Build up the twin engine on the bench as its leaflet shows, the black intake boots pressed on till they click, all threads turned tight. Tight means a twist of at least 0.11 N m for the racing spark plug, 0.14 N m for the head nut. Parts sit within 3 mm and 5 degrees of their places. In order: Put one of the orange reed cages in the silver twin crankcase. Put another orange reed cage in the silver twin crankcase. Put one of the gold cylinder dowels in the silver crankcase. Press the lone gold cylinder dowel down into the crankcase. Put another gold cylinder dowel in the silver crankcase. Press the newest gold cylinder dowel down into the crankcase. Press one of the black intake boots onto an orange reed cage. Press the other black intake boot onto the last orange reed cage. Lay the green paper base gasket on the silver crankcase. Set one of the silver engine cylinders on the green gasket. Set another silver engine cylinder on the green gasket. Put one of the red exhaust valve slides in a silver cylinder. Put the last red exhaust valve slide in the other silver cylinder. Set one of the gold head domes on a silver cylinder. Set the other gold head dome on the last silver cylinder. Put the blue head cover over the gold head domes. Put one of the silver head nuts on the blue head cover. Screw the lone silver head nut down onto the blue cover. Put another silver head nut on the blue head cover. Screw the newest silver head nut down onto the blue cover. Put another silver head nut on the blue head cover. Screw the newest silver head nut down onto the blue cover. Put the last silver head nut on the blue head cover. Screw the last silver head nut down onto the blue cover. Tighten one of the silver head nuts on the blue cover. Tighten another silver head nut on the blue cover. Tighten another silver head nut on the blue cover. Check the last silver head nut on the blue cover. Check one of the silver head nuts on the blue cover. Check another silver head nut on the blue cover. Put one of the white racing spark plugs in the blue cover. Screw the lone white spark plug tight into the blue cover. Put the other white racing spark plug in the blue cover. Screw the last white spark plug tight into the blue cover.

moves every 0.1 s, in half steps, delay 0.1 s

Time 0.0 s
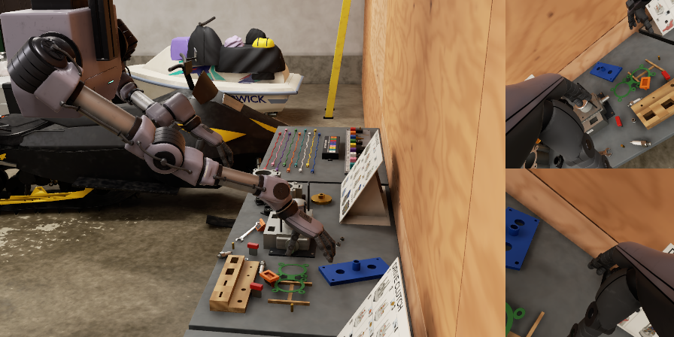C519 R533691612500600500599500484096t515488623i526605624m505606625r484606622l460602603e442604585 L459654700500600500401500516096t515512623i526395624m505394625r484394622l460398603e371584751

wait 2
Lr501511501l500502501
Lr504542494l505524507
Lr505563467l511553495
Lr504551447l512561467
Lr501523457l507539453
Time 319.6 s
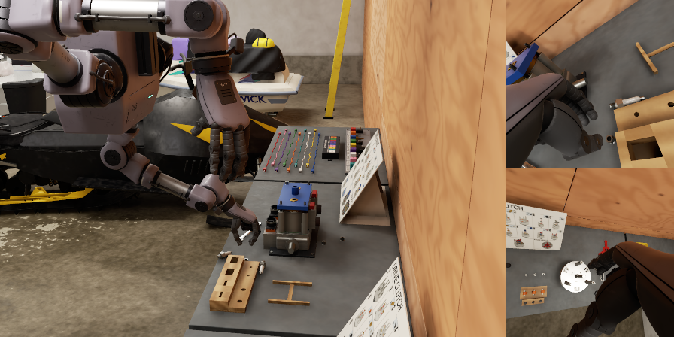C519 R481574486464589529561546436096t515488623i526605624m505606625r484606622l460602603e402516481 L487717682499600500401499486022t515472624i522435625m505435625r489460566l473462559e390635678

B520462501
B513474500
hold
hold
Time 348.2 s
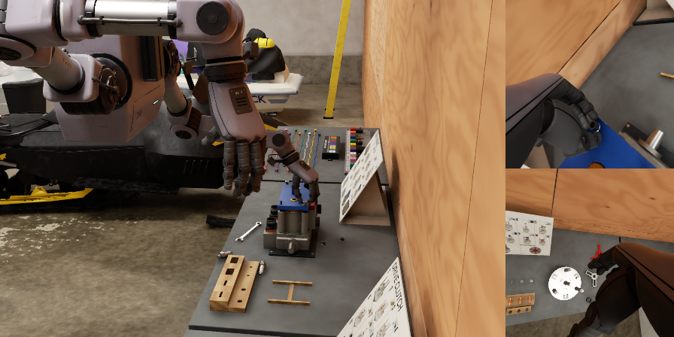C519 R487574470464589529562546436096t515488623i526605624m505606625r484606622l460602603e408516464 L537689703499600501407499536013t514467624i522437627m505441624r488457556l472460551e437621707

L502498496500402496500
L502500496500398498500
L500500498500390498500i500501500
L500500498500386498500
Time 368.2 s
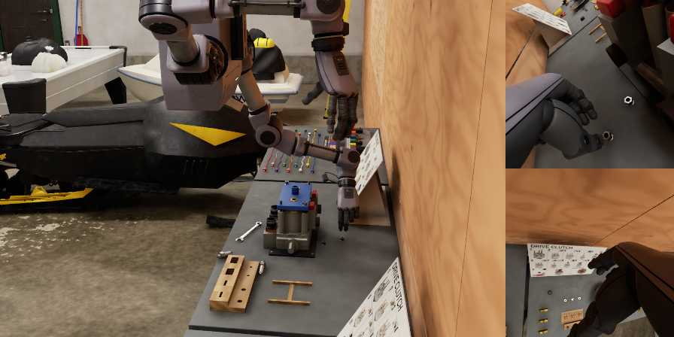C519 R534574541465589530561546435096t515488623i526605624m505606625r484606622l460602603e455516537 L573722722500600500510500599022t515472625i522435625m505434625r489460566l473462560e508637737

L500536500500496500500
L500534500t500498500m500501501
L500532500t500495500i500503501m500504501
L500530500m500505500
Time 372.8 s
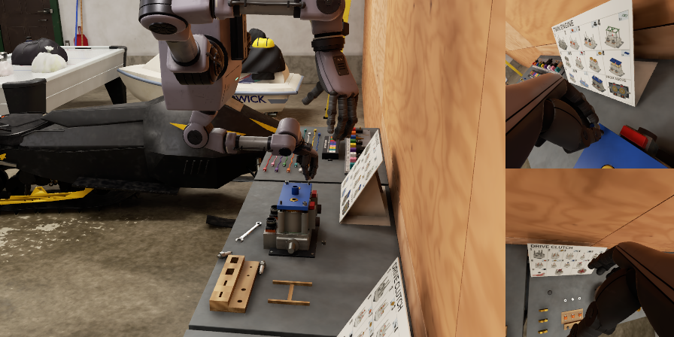C519 R534574541465589530561546435096t515488623i526605624m505606625r484606622l460602603e455516537 L545684750500600500436500423005t515463624i521442625m505444625r488458556l472461551e447636734

L498512502
L500506500
L500504500
hold
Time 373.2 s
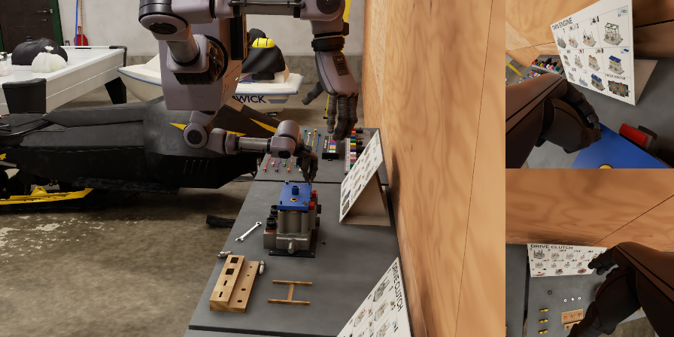C519 R534574541465589530561546435096t515488623i526605624m505606625r484606622l460602603e455516537 L545686750500600500436500423005t515463624i521442625m505444625r488458556l472461551e447636735

L498502500
L500502500
L500504500
L500504500t501486495m500506498r500499500l500499500
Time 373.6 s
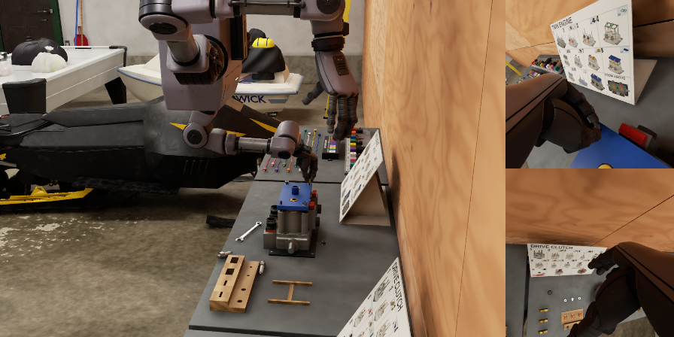C519 R534574541465589530561546435096t515488623i526605624m505606625r484606622l460602603e455516537 L545687750500600500436500423005t516463624i521442625m505444625r488458556l472461551e447636734

hold
L500502500
hold
hold
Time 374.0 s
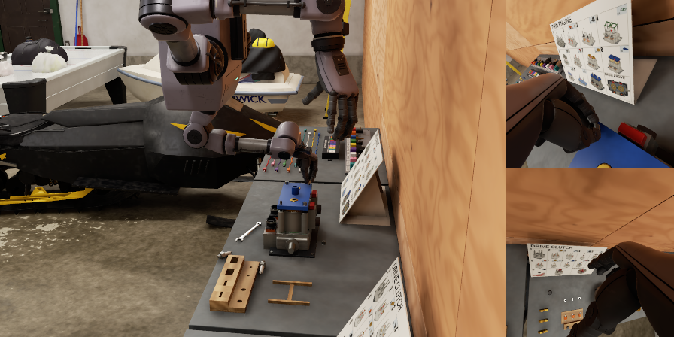C519 R534574541465589530561546435096t515488623i526605624m505606625r484606622l460602603e455516537 L545687750500600500436500423005t515463624i521442625m505443625r488457556l472460551e447636734

hold
L500502500
L500504502
L500506502
L500504504500508500500
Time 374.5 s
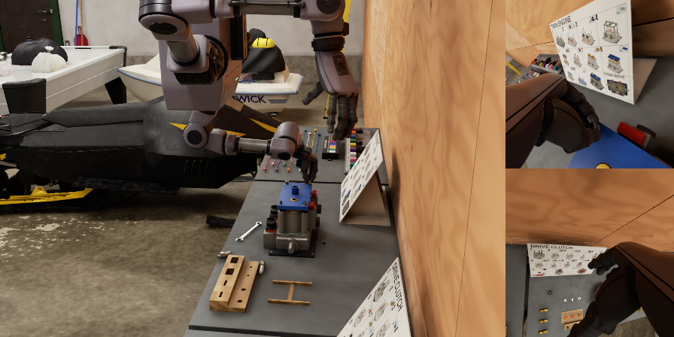C519 R534574541465589530561546435096t515488623i526605624m505606625r484606622l460602603e455516537 L545688750500600500436500423005t515463624i521442625m505444625r488457556l472460551e447636734

L500502506500542502500
L500502506502580502500
L500502504502598500500m500503499
L500502504500606498500
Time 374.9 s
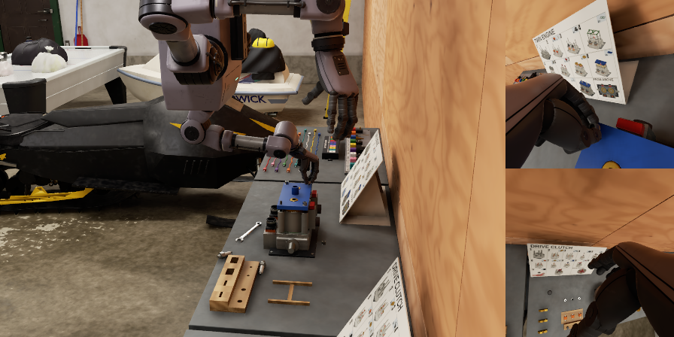C519 R534574541465589530561546435096t515488623i526605624m505606625r484606622l460602603e455516537 L545688750499600500417500444004t516464624i521443625m505446625r488457556l472460551e443632743

L500502504498604500500
L500502504498604500500
L500502504500604500500
L500502504500604500500
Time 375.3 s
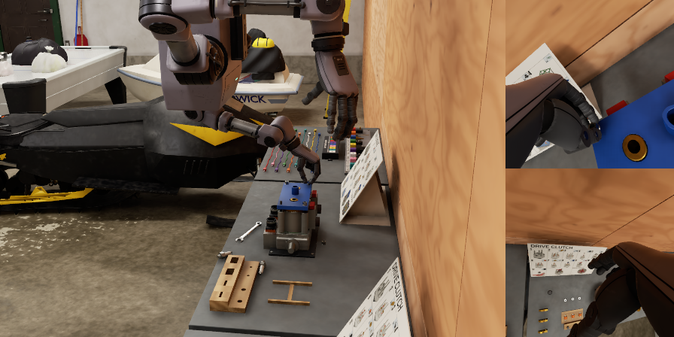C519 R534574541465589530561546435096t515488623i526605624m505606625r484606622l460602603e455516537 L545688750500600500402500517004t516464624i521443625m505445625r488457556l472460551e445618773

L502502502500602500500
L500502504498602500500
L500502502498602502500
L502502502500604502500t500489496i500506498
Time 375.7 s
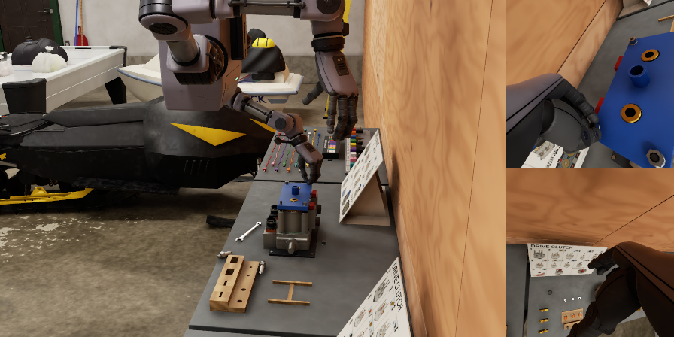C519 R534574541465589530561546435096t515488623i526605624m505606625r484606622l460602603e455516537 L545688750500600501439500579004t516463624i521442625m505445625r488457556l472460551e463603793

L502502500498606500500t500496499i500503499m500501499
L500500500498602500500t500501500i500501500m500501500
L500500498498572502500t500501500i500500499m500499500
L500502498500532502500t500501500i500499500
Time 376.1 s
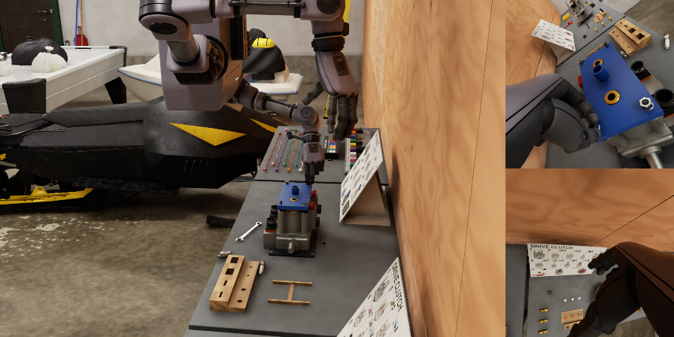C519 R534574541465589529561546435096t515488623i526605624m505606625r484606622l460602603e455516537 L545688750501600500509500600006t516464624i522441625m505444625r488457556l472460551e476611790

L498502500500472502500t500501500m500498500
L498502502500420500500t500502500i500497500m500497500
L498502504500396500500t500503500i500497500m500496500
L500502500500392500500t500502500m500497500
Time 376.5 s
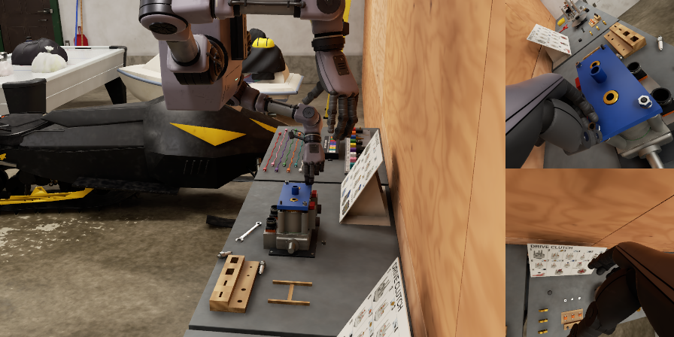C519 R534574541465589530561546435096t515488623i526605624m505606625r484606622l460602603e455516537 L545689750500600500497500600010t516466624i522439625m505442625r488457556l472460551e475609791

L500500498500394500500m500498500
L500498496498398498500r500501501l500500501
L500496496500398496500t499500500i500501500m500498500r500502505l500501504
L500498498500398496500m500499500r500501505
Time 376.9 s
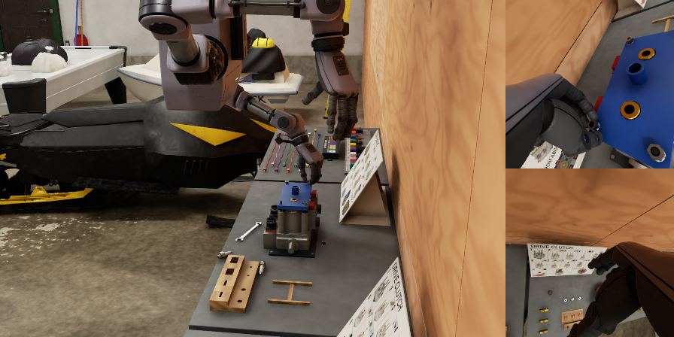C519 R534574541465589530561546435096t515488623i526605624m505606625r484606622l460602603e455516537 L545689751499600500422499563015t516468624i522437625m505439625r488457557l472460552e455608787

L500500498502396498500r500501505l500501504
L502500498502390498500r500501505l500501504
L502498498502384498500l500501503
L502500500502384498500t500501500r500501503l500501503
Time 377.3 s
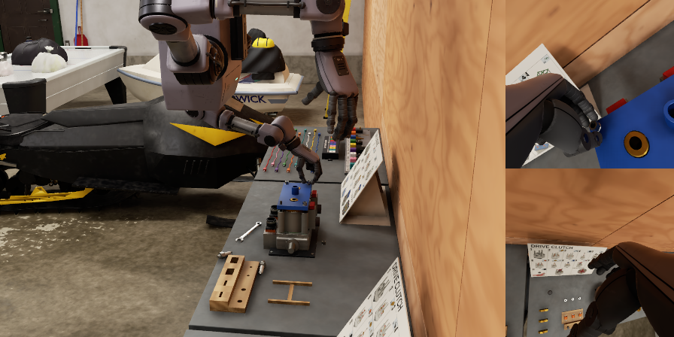C519 R534574541465589530561546435096t515488623i526605624m505606625r484606622l460602603e455516537 L545689750499600500400499501015t515468624i522438625m505438625r489459563l473461556e443621767

L502500500502384500500
L502500498502386500500l500501501
L502498498502384500500
L502498498502384500500
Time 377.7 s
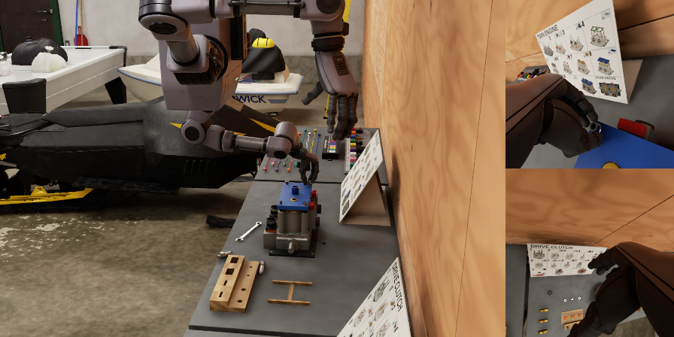C519 R534574541465589530561546435096t515488623i526605624m505606625r484606622l460602603e455516537 L545689750500600499432499427016t515469624i522438625m505438625r489460565l473462559e446635737

L502498500502386502500t500497500i500502500m500502500
L502500500500382502500t500495500i500505500m500505500
L502498500500396502500t500495500
L500498502502434502500t500497500i499505500m500505500
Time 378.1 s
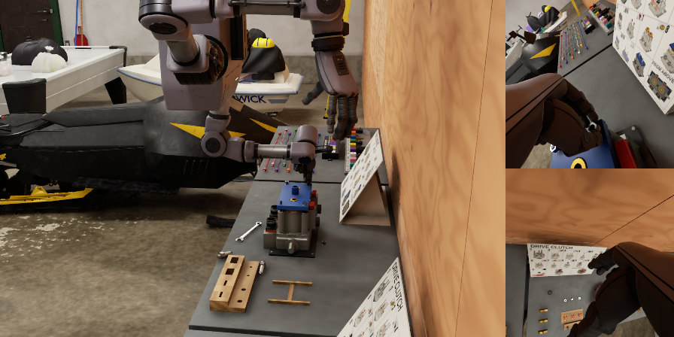C519 R534574541465589529561546435096t515488623i526605624m505606625r484606622l460602603e455516537 L545689750501600499510499401012t515467625i522440625m505440625r489460566l473463559e465642725

L500498502502482502500t501500500i499506500m500505500
L498500500500546502500i499506500m500505500
L500500500500592500500i500500499m500505500
L498500500500610500500t501491498i500504498m500501499
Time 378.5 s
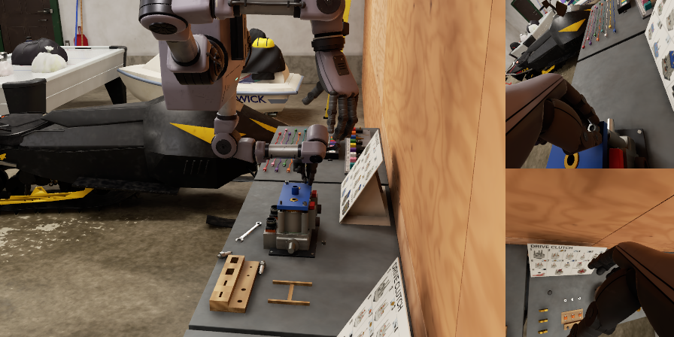C519 R534574541465589530561546435096t515488623i526605624m505606625r484606622l460602603e455516537 L545688750500600500524500403008t514468625i521444627m505446626r489460566l473463559e469642725

L500500500500614500500t500485496i499507497m500501498r500499498l500500498
L500500500500616498500t500482494i499511496m500503497r500500497
L500500500500616498500r500500497l500500497
L498498502500616498500i499511496m500504498r500500497
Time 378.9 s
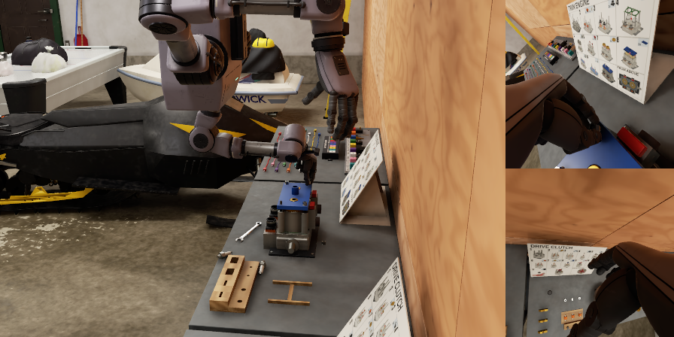C519 R534574541465589530561546435096t515488623i526605624m505606625r484606622l460602603e455516537 L545689750499600500446499416005t514465625i521443626m505447624r489459564l473463558e450637732

L498498502500616498500r500500497l500500498
L498498502498614498500l500500498
L500498502498616500500i499512496r500499497l500500498
L500498502498612500500
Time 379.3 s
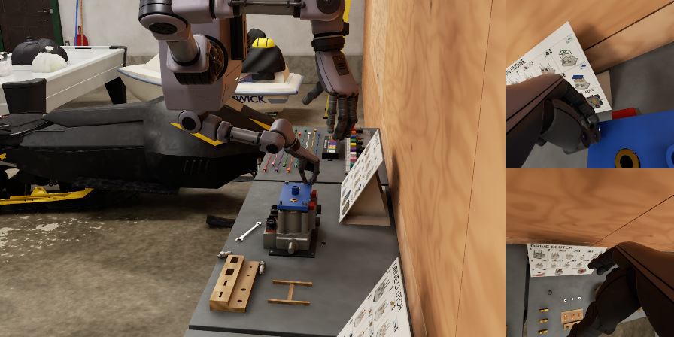C519 R534574541465589530561546435096t515488623i526605624m505606625r484606622l460602603e455516537 L545689750500600501401500484004t514464624i521442626m505447624r489460560l473463555e442625759

L500498502498608500500r500499497l500499498
L500498502498606500500
L500500504500604500500
L500500504500602502500r500499499l500499498
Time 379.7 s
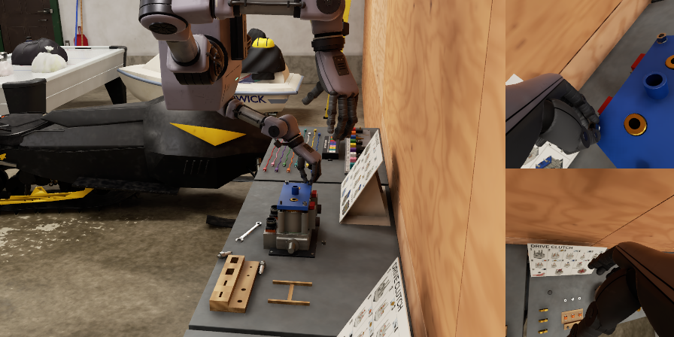C519 R534574541465589530561546435096t515488623i526605624m505606625r484606622l460602603e455516537 L545689750500600501420500560004t514464624i521442626m505447624r488459557l473462553e455608787

L500498504500602502500t501487496i499511496
L500498502498608502500t500494498i500505498m500502499l500500499
L500498502498612502500t500501500i500501500m500501500r500501501l500501501
L500498500498588502500i500500499m500499500
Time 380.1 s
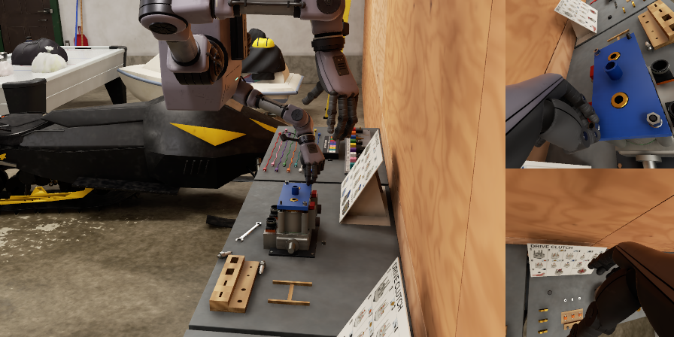C519 R534574541465589529561546435096t515488623i526605624m505606625r484606622l460602603e455516537 L545689750501600501493499600005t514464624i521441626m505447625r488458556l473461551e475611790

L500498500498550502500t500501500i500500499
L498500502500520502500t500501500i500499500m500498500
Lt500502500i500499500m500498500
Lt500505500i500496500m500494500l500500501
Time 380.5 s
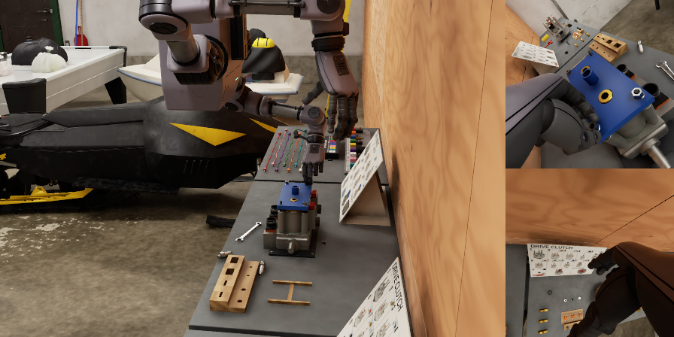C519 R534574541465589529561546435096t515488623i526605624m505606625r484606622l460602603e455516537 L545689750501600500526500597008t515466624i522439626m505446625r488459557l473462552e479616785

Lt500504500i500496499m500491500r500501504l500500504
Lt500502500i500498499m500491500r500501506l500501505
Lt500499500l500501505
L502500500500472500500i500501500m500500501r500500505l500500503
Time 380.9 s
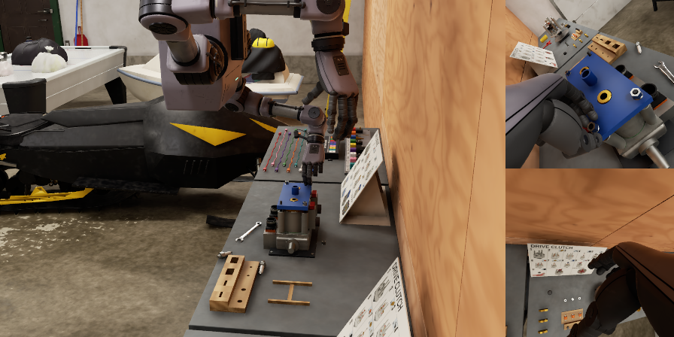C519 R534574541465589530561546435096t515488623i526605624m505606625r484606622l460602603e455516537 L545689750500600500526500597018t514470624i522436626m505437625r489460561l473462556e479616785

L500500500500426500500i500501500l500500502
L498500502500398500500
L498500500500394500500m500501500r500500501
L500500498500394498500
